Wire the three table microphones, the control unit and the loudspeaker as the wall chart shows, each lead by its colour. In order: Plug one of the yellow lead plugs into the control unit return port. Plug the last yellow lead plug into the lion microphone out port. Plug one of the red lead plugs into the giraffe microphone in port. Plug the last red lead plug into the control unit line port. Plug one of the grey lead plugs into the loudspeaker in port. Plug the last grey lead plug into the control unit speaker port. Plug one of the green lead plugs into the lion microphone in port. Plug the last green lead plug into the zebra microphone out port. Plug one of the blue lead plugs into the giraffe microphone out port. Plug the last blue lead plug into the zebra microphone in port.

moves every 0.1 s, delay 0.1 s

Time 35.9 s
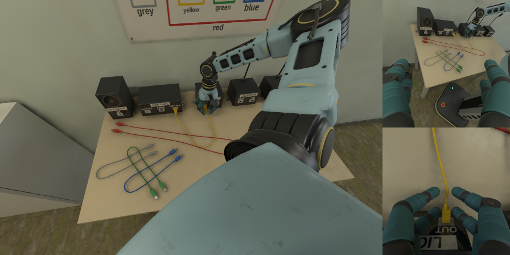C556 R520635370500599490401499484020t519481631i519518630m481518631r481482631e571536340 L401556231535549580593470478112t519566631i519434631m481434631r481566631e431548133 E455556

R500498499i500499500
R498492497t500501500i500498500m500499500
R496484494
R495479492e503489495
R495478491
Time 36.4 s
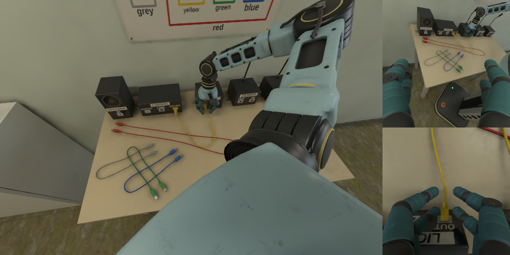C556 R519632369500599490401499484021t519482631i519518631m481518631r481481631e571535340 L401556231535549580593470478112t519566631i519434631m481434631r481566631e431548133 E455556

R497484493
hold
hold
hold
hold
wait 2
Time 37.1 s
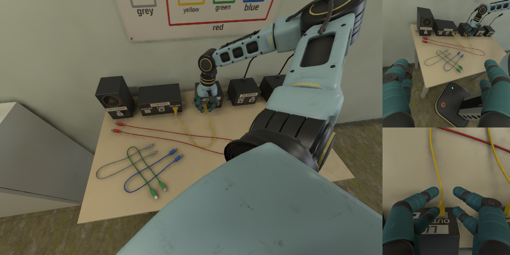C556 R517627367500599490401499484020t519482631i519518631m481518631r481481631e572532338 L401556231535549580593470478112t519566631i519434631m481434631r481566631e431548133 E455556

hold
R501499499
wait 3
Re505508500
Re514522498
Re520539497
Re521545495
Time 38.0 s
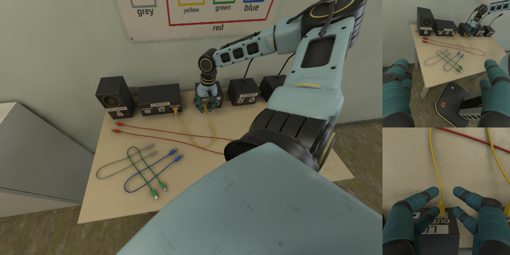C556 R518627367500599490401499484020t519482631i519518631m481518631r481481631e574534338 L401556231535549580593470478112t519566631i519434631m481434631r481566631e431548133 E455556

Re515540496
Re510529497
Re506518498
hold
hold
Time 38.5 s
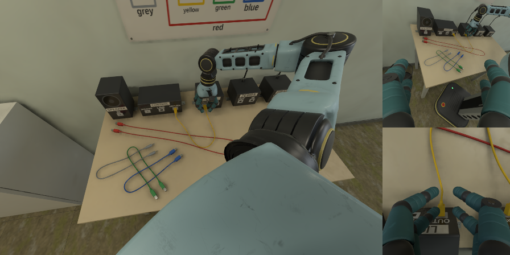C556 R518627367500599490401499484020t519482631i519518631m481518631r481481631e580549336 L401556231535549580593470478112t519566631i519434631m481434631r481566631e431548133 E455556

hold
hold
hold
R502499496501498500500
R502500490502495501500
R498500483504491502500e513537486
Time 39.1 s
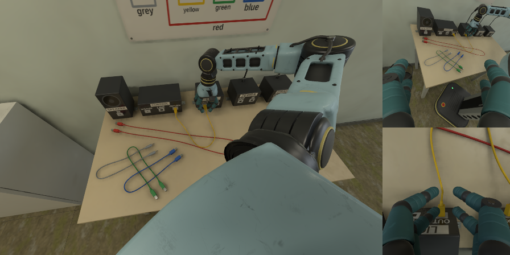C556 R518627367501600490401499483020t519482631i519518631m481518631r481481631e581550336 L401556231535549580593470478112t519566631i519434631m481434631r481566631e431548133 E455556

R488498477507488504500e512553482
R473494473511485506500e502563483
R461488474513485507500e491565486
R457483478513487508500e483557491
R465483484510490507500e482541495
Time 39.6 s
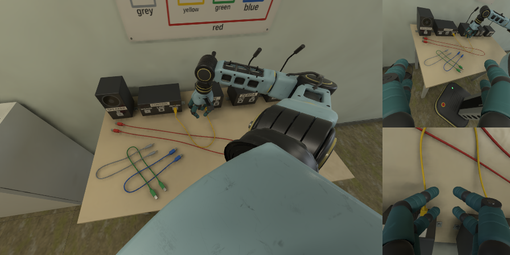C556 R509624358494600503406496465020t519482631i519518631m481518631r481482631e584571329 L401555231535549580593470478112t519566631i519434631m481434631r481566631e431548133 E455556

R479489491e488523497
R492495496503498502500
hold
hold
hold
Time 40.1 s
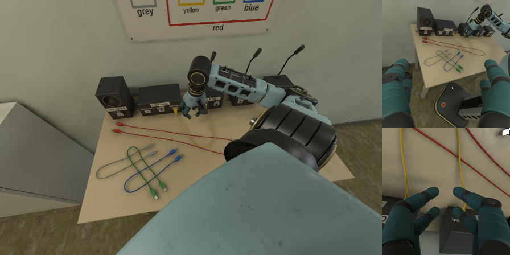C556 R501621355489599510409494459020t519482631i519518631m481518631r481482631e579582328 L401556231535549580593470478112t519566631i519434631m481434631r481566631e431548133 E455556

R493501498502496501500
R484503496504491502500
R473505494507486503500
R465507492509482503500
R461507491510480503500
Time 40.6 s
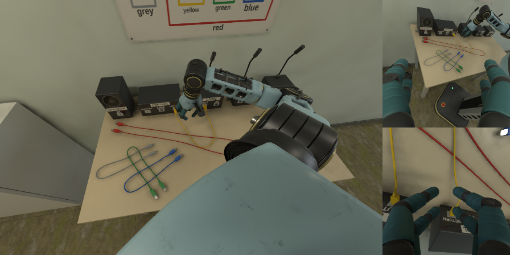C556 R496622354486598514414495449020t519482631i519518631m481518631r481482631e577583329 L401556231535549580593470478112t519566631i519434631m481434631r481566631e431548133 E455556

R458508491511479503500
R458507491511479502500
R458508492510479501500
R459507493505480497500
R460507493500480493500
